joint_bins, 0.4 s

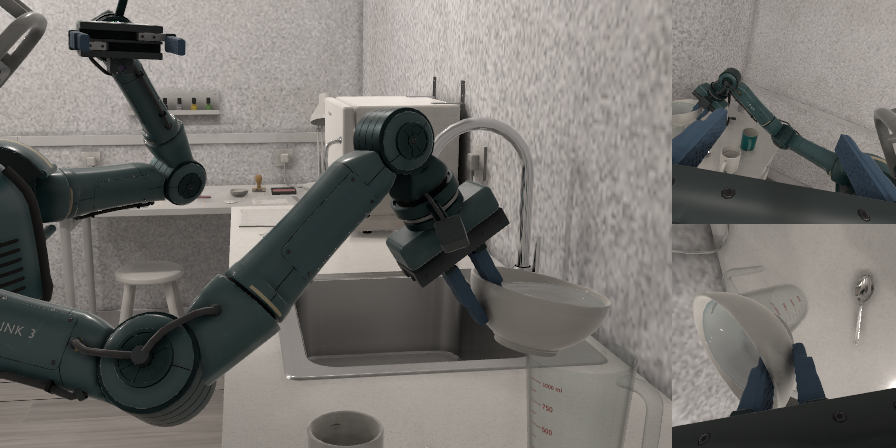R joints 77 23 -32 70 -136 99 -78, 665 -229 216, 52 11 -85, -83 -15 -53, 19. L joints 85 39 -13 130 -80 69 33, 277 67 484, 31 -95 -7, -95 -31 4, 110. Torso joints 393. Camera 411 -971 476, 12 97 -22, 99 -12 0

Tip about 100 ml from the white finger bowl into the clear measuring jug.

138 126 119 113 135 133 126 31 124 129 129 131 127 127 128 255 132
